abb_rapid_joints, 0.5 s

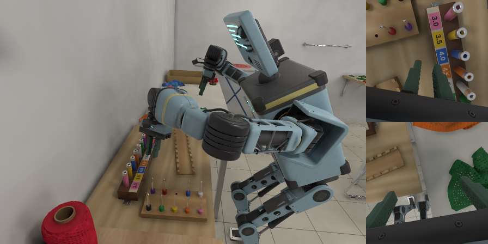R joints 134 59 -66 132 -77 107 -106, 396 -250 227, 26 0 -97, 0 -100 0, 110. L joints 138 37 -101 93 -90 96 -61, 572 241 124, 11 24 -96, 90 -44 0, 21. Torso joints 344. Base. Camera 429 841 567, 5 -89 -45, -100 -8 4
T_ROB_R: MoveAbsJ [133.5,59.0,-66.1,131.7,-76.7,106.7,-105.8], vmax, fine, tool0;
T_ROB_R: g_MoveTo 110.0;
T_ROB_L: MoveAbsJ [137.7,36.5,-101.3,93.3,-90.5,95.7,-61.1], vmax, fine, tool0;
T_ROB_L: g_MoveTo 20.8;
Set_torso [343.8];
Set_base [0.0,0.0,0.0];

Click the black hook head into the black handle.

T_ROB_R: MoveAbsJ [133.2,59.1,-66.3,131.8,-77.0,106.5,-105.9], vmax, fine, tool0;
T_ROB_L: MoveAbsJ [138.4,51.1,-104.5,91.6,-91.3,99.0,-51.4], vmax, fine, tool0;
Set_torso [345.5];
Set_base [-0.1,0.2,0.0];
